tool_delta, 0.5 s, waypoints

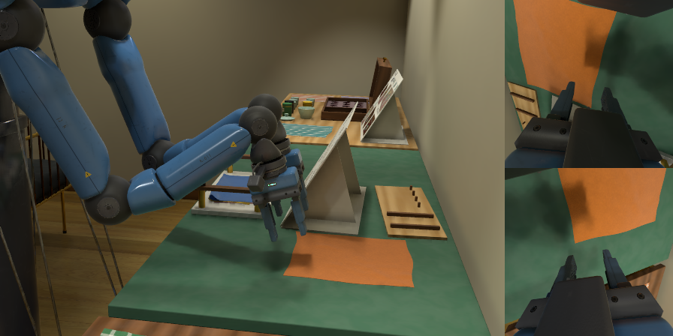R 79 438 1157, 29 96 -5, 94 -29 -16, 50. L 95 434 1298, 29 96 -5, -94 29 17, 50. Base. Camera 1338, 0 26 97, 100 -2 0

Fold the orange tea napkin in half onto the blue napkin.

R509596615534500500500 L504397599466500500500 B500500500
